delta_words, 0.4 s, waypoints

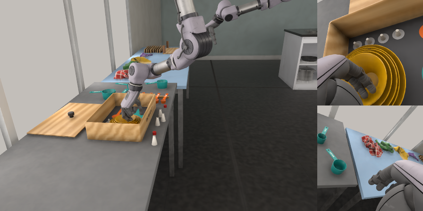R 300 233 1579, 0 100 0, -66 0 75, 96, tips 15 -12 123, 26 105 124, 5 106 125, -16 106 122, -40 102 103. L -128 493 1070, 35 93 12, 88 -37 30, 40, tips 15 -20 125, 23 -74 126, 5 -75 125, -11 -40 66, -27 -38 60. Base. Camera 573, -1 38 92, 100 4 0

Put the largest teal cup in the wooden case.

L up 34 open 1t500500500i500500500m500500500r500500499l500500499 B500500500
